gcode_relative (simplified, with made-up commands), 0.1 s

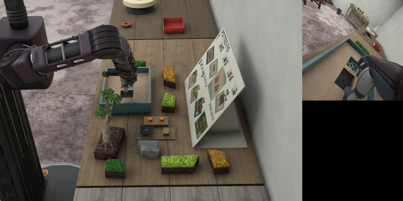R 389 83 55, 0 0 -100, 1 100 0, 35, tips 13 6 94, 13 72 94, 5 36 62, -8 34 55, -18 32 49. Base. Camera 496 -1222 957, 0 80 -59, 100 -1 -2

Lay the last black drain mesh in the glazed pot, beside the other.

G91 G1 X0.0 Y0.0 Z0.0 A0.0 B0.0 C0.0 S35.5
